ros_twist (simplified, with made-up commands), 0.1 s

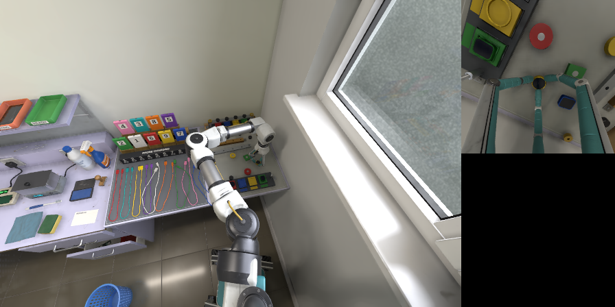R -38 -680 18, 0 0 -100, 35 -94 0, 28, tips 0 -18 199, 18 11 199, -18 11 199. Base. Head -84 56. Camera 80 -83 997, 6 -55 -83, -99 -11 0

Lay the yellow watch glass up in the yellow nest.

twist: {linear: {x: 0.038, y: 0.172, z: 0.115}, angular: {x: 0.08, y: 0.09, z: -0.01}}
gripper: {position: 0.013}
thumb: {thumb_x: 0.000, thumb_y: 0.000, thumb_z: 0.000}
index: {index_x: 0.000, index_y: 0.000, index_z: 0.000}
middle: {middle_x: 0.000, middle_y: 0.000, middle_z: 0.000}
cmd_vel: {linear: {x: 0.000, y: 0.000}, angular: {z: 0.00}}
head: {pan: 0.00, tilt: 0.00}
